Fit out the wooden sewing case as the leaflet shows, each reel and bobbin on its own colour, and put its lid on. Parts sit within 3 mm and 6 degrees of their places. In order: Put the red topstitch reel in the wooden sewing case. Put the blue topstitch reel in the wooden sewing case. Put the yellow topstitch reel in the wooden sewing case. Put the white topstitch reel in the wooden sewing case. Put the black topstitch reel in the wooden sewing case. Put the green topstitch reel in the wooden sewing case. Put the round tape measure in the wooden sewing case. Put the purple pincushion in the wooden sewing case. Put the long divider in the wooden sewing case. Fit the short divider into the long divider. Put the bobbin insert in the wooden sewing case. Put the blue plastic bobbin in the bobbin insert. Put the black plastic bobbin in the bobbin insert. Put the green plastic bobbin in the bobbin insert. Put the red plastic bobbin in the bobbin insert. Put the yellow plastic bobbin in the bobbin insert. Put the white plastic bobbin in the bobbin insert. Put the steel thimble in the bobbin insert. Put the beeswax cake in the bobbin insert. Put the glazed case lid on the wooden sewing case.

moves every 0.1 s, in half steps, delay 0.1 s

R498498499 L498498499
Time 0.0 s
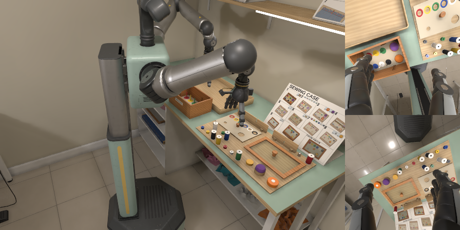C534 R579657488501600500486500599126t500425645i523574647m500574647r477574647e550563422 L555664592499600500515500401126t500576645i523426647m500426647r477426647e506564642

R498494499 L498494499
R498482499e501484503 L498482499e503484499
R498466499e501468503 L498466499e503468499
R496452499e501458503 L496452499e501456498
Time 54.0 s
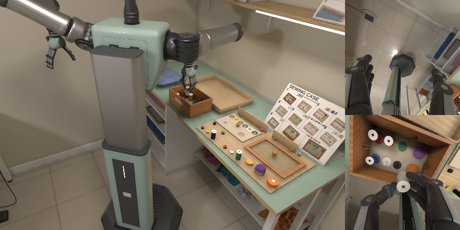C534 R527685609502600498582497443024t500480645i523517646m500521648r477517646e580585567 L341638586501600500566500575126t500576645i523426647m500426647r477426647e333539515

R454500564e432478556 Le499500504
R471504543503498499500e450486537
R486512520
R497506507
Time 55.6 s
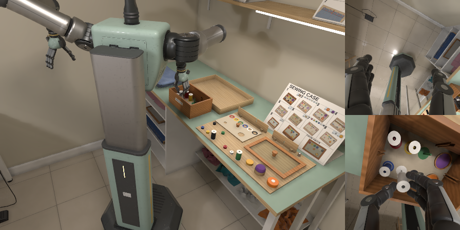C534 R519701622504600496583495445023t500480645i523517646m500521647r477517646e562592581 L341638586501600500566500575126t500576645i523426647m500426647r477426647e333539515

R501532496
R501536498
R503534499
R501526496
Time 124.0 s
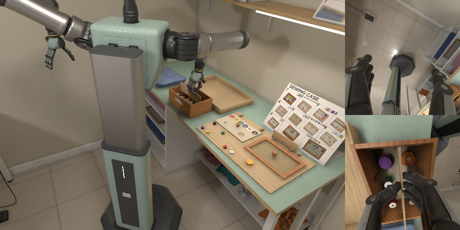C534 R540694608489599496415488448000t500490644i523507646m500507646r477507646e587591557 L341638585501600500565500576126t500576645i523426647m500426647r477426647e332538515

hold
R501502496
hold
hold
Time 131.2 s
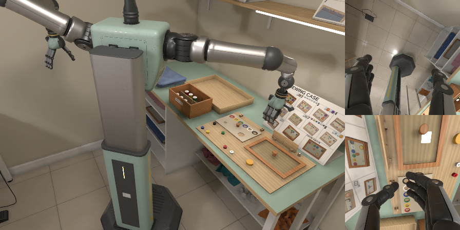C534 R646693527492600497416492447016t500483645i523516646m500516647r477516646e601589486 L341638585501600500566500576126t500576645i523426647m500426647r477426647e332539515

R577524437
R565532446499502497500e508522563
R543532465
R523526485
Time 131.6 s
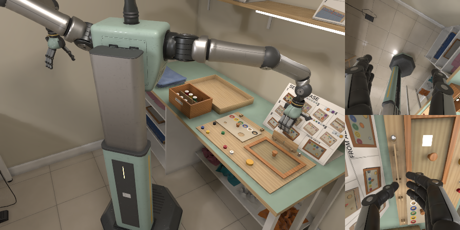C534 R661697515492600497416491447016t500483645i523516646m500516647r477516646e603593499 L341638585501600500565500576126t500576645i523426647m500426647r477426647e332539515

R505516491
R499502497
R497498497
hold
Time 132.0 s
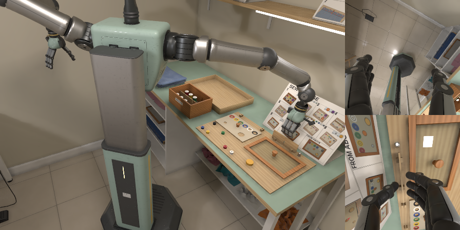C534 R666702512493600496415492448016t500483645i523516646m500516647r477516646e603595503 L341638585501600500565500576126t500576645i523426647m500426647r477426647e332539515

hold
hold
R497498501
hold
hold
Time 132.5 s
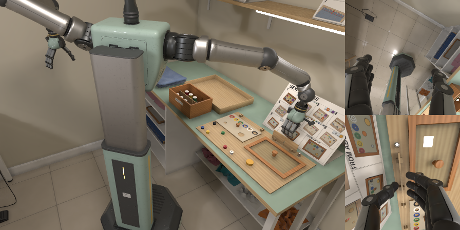C534 R666702512493600496415492448016t500483645i523516646m500516647r477516646e603595502 L341638585501600500565500576126t500576645i523426647m500426647r477426647e332539515

R498498499
R498510499
R496524499
R496532499
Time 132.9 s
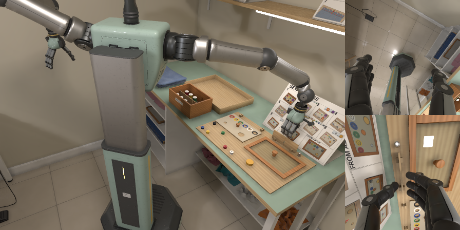C534 R666703512493600496415492448016t500483645i523516646m500516647r477516646e603596503 L341638585501600500565500576126t500576645i523426647m500426647r477426647e332539515

R498534499
R498528499
R499518497
R498508499
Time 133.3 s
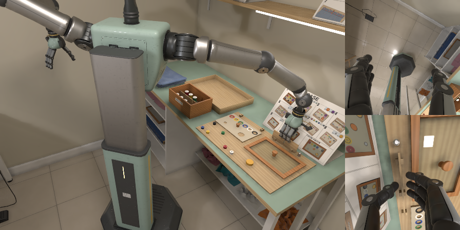C534 R665711512493600496415492448016t500483645i523516646m500516647r477516646e602600506 L341638585501600500566500576126t500576645i523426647m500426647r477426647e332539515

hold
R497498497
Rt500501500i500499500m500498500r500499500
Rt500504500i500496500m500495500r500495500
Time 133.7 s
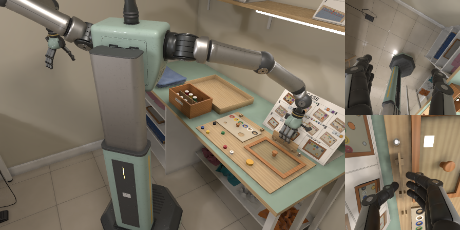C534 R665712512493600496415492448016t500483645i523516646m500516647r477516646e602601506 L341638585501600500565500576126t500576645i523426647m500426647r477426647e332539515

hold
Rt500504500i500496500m500495500r500495500
Rt500504500i500496500m500495500r500495500
Rt500504500i500496500m500495500r500495500
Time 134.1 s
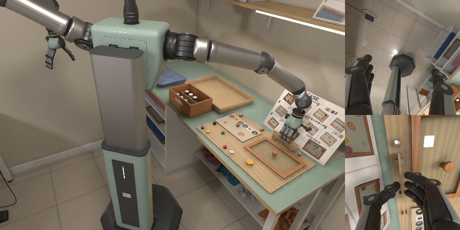C534 R665712512493600496415492448007t500486644i523512646m500511647r477511646e602601506 L341638585501600500565500576126t500576645i523426647m500426647r477426647e332539515

Rt500504500i500496500m500495500r500495500
Rt500504500i500496500m500495500r500495500
Rt500499500i500496500m500499500r500499500
Ri500495500
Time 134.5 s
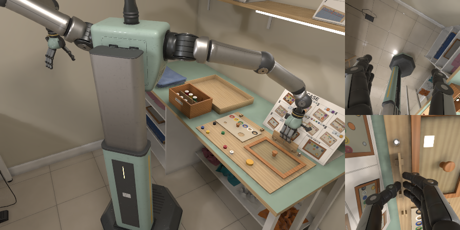C534 R665712512493600496415492448001t500489645i523508647m500507647r477507647e602601506 L341638585501600500565500576126t500576645i523426647m500426647r477426647e332539515

Rt500505498i500499499m500496498r500497498
Rt500511495i500498498m500494497r500494497
R498494499t500515494i500497498m500492497r500493497
R500478500i500496498
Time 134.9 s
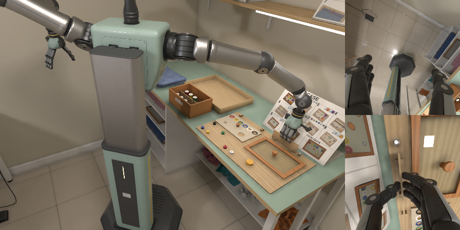C534 R665712512493600496415492448000t500489645i523507646m500506647r477506646e602601506 L341638585501600500565500576126t500576645i523426647m500426647r477426647e332539515

R500456500t500512495i500495498
R492432503500498500500
R484414509
R469416520502494501500
